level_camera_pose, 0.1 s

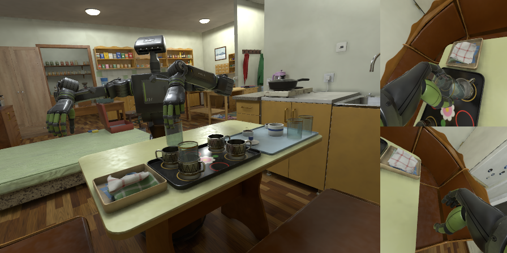R -508 174 778, 1 99 -14, 13 -14 -98, 60, tips 15 10 125, 21 84 125, 4 85 126, -12 84 122, -28 87 109. L -78 160 738, 0 100 1, 16 -1 99, 60, tips 16 -6 124, 24 -81 126, 7 -82 125, -10 -43 56, -22 -42 51. Base. Camera 328, -2 23 97, 100 7 0
R373544445501599486513486402060t500500500i500500500m500500500r500500500l500500500 L480540435500600501516499599060t500500500i500500500m500500500r500500500l500500500 B500500500

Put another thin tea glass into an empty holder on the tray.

L478541434501600501516499599046t501476497i499512499m500513497l501501500
